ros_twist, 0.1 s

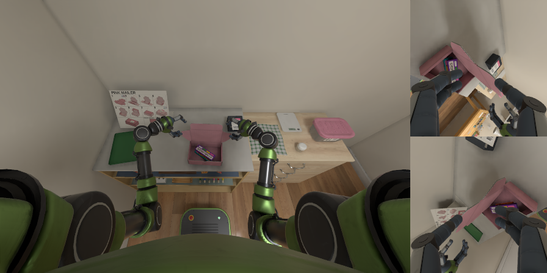R 561 -145 1145, 46 48 -75, -66 -38 -65, 58, tips 0 -38 145, 12 37 146, -12 37 147. L 578 137 1145, 40 -54 -74, 60 -46 66, 57, tips 0 38 145, 12 -37 146, -12 -37 146. Base. Head 0 57. Camera 103 0 1787, 54 0 -84, 0 -100 0

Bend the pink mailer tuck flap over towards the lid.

right_twist: {linear: {x: 0.065, y: 0.076, z: -0.113}, angular: {x: 0.00, y: -0.04, z: 0.00}}
right_gripper: {position: 0.058}
right_thumb: {thumb_x: 0.000, thumb_y: 0.000, thumb_z: 0.000}
right_index: {index_x: 0.000, index_y: 0.000, index_z: 0.000}
right_middle: {middle_x: 0.000, middle_y: 0.000, middle_z: 0.000}
left_twist: {linear: {x: 0.060, y: -0.085, z: -0.118}, angular: {x: 0.00, y: 0.00, z: 0.00}}
left_gripper: {position: 0.057}
left_thumb: {thumb_x: 0.000, thumb_y: 0.000, thumb_z: 0.000}
left_index: {index_x: 0.000, index_y: 0.000, index_z: 0.000}
left_middle: {middle_x: 0.000, middle_y: 0.000, middle_z: 0.000}
cmd_vel: {linear: {x: 0.000, y: 0.000}, angular: {z: 0.00}}
head: {pan: 0.00, tilt: 0.00}
